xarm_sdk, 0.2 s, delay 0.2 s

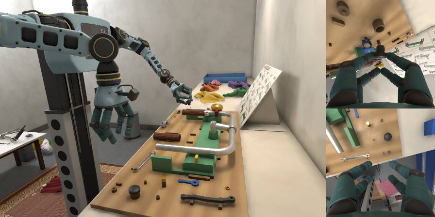R 394 -382 163, 0 0 -100, -28 -96 0, 36, tips 19 -26 131, 19 26 131, -19 26 131, -19 -26 131. L 463 299 100, 73 -40 -56, 63 71 32, 24, tips 19 19 130, 19 -21 131, -19 -8 126, -19 7 126. Base. Camera 679 -823 364, -30 92 -26, 95 30 -6
right.set_servo_cartesian([394.1, -382.4, 162.8, -179.9, 0.1, -16.2])
right.set_gripper_position(273)
right.move_thumb(18.5, -25.8, 131.4)
right.move_index(18.6, 26.2, 131.0)
right.move_middle(-18.6, 25.8, 131.0)
right.move_ring(-18.6, -26.2, 130.9)
left.set_servo_cartesian([463.2, 298.8, 100.0, 150.2, 50.1, 114.7])
left.set_gripper_position(184)
left.move_thumb(18.8, 19.4, 130.3)
left.move_index(18.6, -21.0, 130.6)
left.move_middle(-18.6, -7.7, 126.3)
left.move_ring(-18.6, 7.2, 126.2)
base.move(0.0, 0.0, 0.0)

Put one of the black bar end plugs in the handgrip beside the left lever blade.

right.set_servo_cartesian([394.2, -382.5, 162.7, -179.9, 0.2, -16.2])
right.move_index(18.6, 26.3, 131.0)
right.move_middle(-18.6, 26.3, 131.0)
right.move_ring(-18.6, -26.7, 130.9)
left.set_servo_cartesian([444.6, 261.6, 120.0, 136.2, 22.5, 87.2])
left.set_gripper_position(78)
left.move_thumb(18.8, 16.7, 129.4)
left.move_index(18.6, -14.5, 128.6)
left.move_middle(-18.6, -16.0, 128.9)
left.move_ring(-18.6, 14.8, 128.8)
base.move(0.1, 0.1, 0.0)
